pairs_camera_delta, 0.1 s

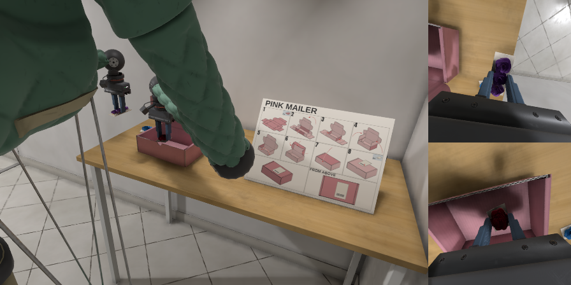R -208 -27 1156, -3 90 44, -87 -23 43, 35. L -416 -148 1229, -3 90 44, -87 -24 43, 27. Base. Camera 562, 3 -90 -44

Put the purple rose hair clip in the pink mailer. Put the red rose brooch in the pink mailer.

R: position x=-28 y=+23 z=+35 rotation rx=+0.3 ry=-0.1 rz=+0.1 grip=-3 | L: position x=+0 y=+0 z=+0 grip=-3 | base forward=+0 left=+0 turn_left=+0.0
